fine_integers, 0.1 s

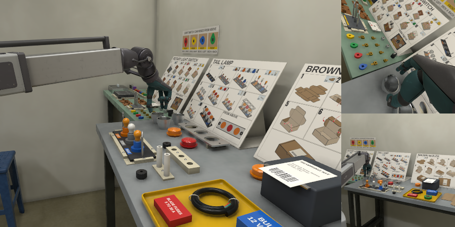R 684 555 67, 0 1 -100, 68 73 1, 66, tips 15 7 122, 24 88 123, 6 88 123, -8 31 78, -18 32 70. Base. Camera 638 -459 282, 10 97 -23, 100 -9 3
68421,55479,6684,11546,29204,141,6581,1499,733,12186,2356,8834,12299,620,8794,12275,-832,3146,7811,-1825,3204,7004,0,0,0

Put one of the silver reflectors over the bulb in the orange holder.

68506,55600,5838,11550,29202,143,5847,1502,1117,12187,2356,8624,12300,620,8324,12273,-849,3121,7756,-1810,3206,7064,-18,12,1
